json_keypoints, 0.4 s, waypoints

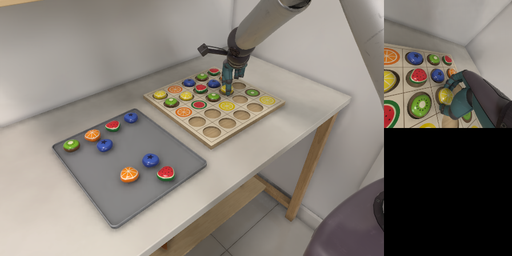R 679 -110 781, 0 0 -100, 82 -57 0, 37, tips 14 19 124, 24 70 125, 6 71 125, -10 43 56, -22 42 51. Camera 53 424 1256, 66 -41 -62, -53 -85 0
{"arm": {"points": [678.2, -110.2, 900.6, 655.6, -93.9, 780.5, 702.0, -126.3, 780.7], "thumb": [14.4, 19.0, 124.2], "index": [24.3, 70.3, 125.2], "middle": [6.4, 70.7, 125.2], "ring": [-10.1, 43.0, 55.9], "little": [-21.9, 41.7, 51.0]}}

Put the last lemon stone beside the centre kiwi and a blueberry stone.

{"arm": {"points": [677.7, -109.7, 909.3, 652.8, -92.0, 789.2, 703.6, -127.1, 789.4], "thumb": [14.2, 15.3, 124.4], "index": [24.5, 73.5, 125.4], "middle": [6.4, 73.9, 125.4], "ring": [-10.2, 43.3, 55.8], "little": [-21.4, 41.6, 51.3]}}
